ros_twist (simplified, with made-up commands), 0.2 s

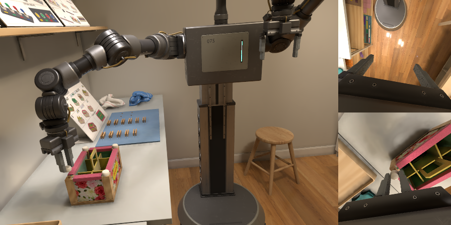R 568 -623 158, 0 0 -100, -92 39 0, 24. L 356 151 439, 0 0 -100, 0 100 0, 110. Base. Camera 1266 -248 576, -94 -2 -34, 0 100 -8

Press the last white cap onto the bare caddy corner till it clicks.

right_twist: {linear: {x: 0.002, y: 0.001, z: -0.073}, angular: {x: 0.00, y: 0.00, z: 0.00}}
right_gripper: {position: 0.000}
left_twist: {linear: {x: 0.000, y: 0.000, z: 0.000}, angular: {x: 0.00, y: 0.00, z: 0.00}}
left_gripper: {position: 0.110}
cmd_vel: {linear: {x: 0.000, y: 0.000}, angular: {z: 0.00}}
